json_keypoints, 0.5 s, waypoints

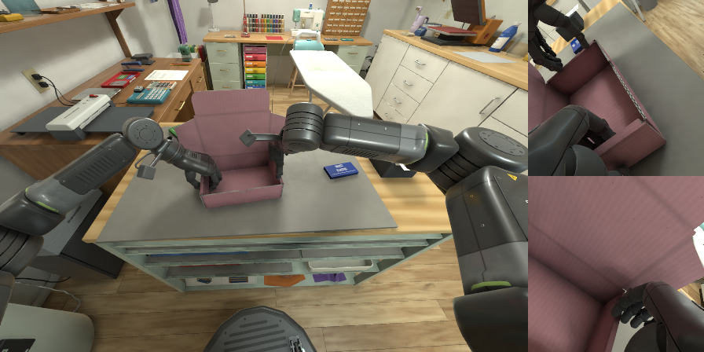R 528 -118 93, 0 0 -100, 100 0 0, 62, tips 15 6 124, 21 83 126, 4 83 125, -13 83 122, -28 85 110. L 519 101 34, 0 5 -100, -4 100 5, 11, tips 15 -36 122, 19 -62 124, 4 -62 124, -12 -62 121, -27 -65 109. Base. Head -9 39. Camera 156 -13 468, 66 -12 -74, -16 -99 3
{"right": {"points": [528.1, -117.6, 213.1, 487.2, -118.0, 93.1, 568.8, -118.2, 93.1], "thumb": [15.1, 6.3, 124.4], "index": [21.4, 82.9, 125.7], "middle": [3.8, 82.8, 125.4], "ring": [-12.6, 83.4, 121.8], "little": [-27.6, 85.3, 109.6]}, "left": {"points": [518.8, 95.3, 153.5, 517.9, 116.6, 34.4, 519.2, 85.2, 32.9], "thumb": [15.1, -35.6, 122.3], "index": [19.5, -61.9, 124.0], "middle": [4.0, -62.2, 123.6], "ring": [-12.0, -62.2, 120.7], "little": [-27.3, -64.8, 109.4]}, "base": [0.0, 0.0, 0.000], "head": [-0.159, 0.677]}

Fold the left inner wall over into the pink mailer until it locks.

{"right": {"points": [527.7, -117.2, 208.3, 489.4, -118.3, 88.4, 565.4, -117.7, 88.2], "thumb": [15.3, 12.7, 124.3], "index": [21.4, 83.0, 125.7], "middle": [4.0, 82.7, 125.2], "ring": [-12.8, 83.8, 121.7], "little": [-27.6, 85.1, 109.5]}, "left": {"points": [518.6, 93.2, 209.8, 517.1, 109.9, 90.6, 519.8, 90.1, 89.4], "thumb": [15.5, -45.6, 119.1], "index": [19.9, -61.4, 124.0], "middle": [3.7, -62.1, 123.7], "ring": [-12.1, -62.3, 120.6], "little": [-27.3, -64.1, 109.3]}, "head": [-0.155, 0.678]}
